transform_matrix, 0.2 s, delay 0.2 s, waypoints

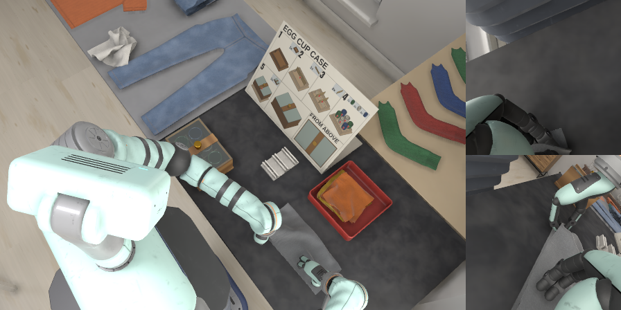R 374 -197 14, 0 4 -100, 1 100 4, 43, tips 13 13 104, 18 69 105, 3 69 105. L 360 -8 16, 57 29 -77, 61 47 63, 0, tips 13 -37 103, 18 -45 104, 3 -46 104. Base. Camera 87 -229 1228, 24 36 -90, 82 -57 0
right matrix: -1.000 0.011 0.004 0.374 0.011 0.999 0.038 -0.197 -0.003 0.038 -0.999 0.014; gripper: 0.043; thumb: 0.013 0.013 0.104; index: 0.018 0.069 0.105; middle: 0.003 0.069 0.105
left matrix: -0.545 0.615 0.570 0.360 0.834 0.468 0.293 -0.008 -0.086 0.635 -0.768 0.016; gripper: 0.000; thumb: 0.013 -0.037 0.103; index: 0.018 -0.045 0.104; middle: 0.003 -0.046 0.104
base: 0.000 0.000 0.000

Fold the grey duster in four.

right matrix: -1.000 0.012 0.000 0.373 0.012 0.999 0.037 -0.202 0.001 0.037 -0.999 0.013; gripper: 0.050; thumb: 0.014 0.007 0.105; index: 0.018 0.070 0.106; middle: 0.003 0.069 0.106
left matrix: -0.553 0.617 0.559 0.360 0.829 0.474 0.297 -0.008 -0.082 0.628 -0.774 0.015; thumb: 0.014 -0.049 0.098; index: 0.017 -0.037 0.101; middle: 0.004 -0.042 0.102
